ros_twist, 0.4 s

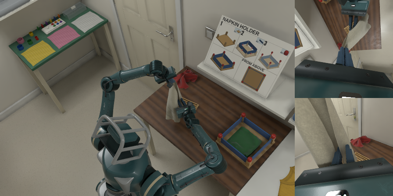R 530 80 1020, 44 88 -19, 89 -45 1, 13. L 499 101 1222, 46 1 -89, -73 57 -37, 2. Base. Camera -168 -657 2369, 33 53 -78, 73 -67 -14

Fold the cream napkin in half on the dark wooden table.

right_twist: {linear: {x: -0.009, y: -0.012, z: -0.048}, angular: {x: -0.03, y: 0.02, z: 0.07}}
right_gripper: {position: 0.013}
left_twist: {linear: {x: 0.000, y: 0.000, z: 0.000}, angular: {x: 0.00, y: 0.00, z: 0.00}}
left_gripper: {position: 0.000}
cmd_vel: {linear: {x: 0.000, y: 0.000}, angular: {z: 0.000}}
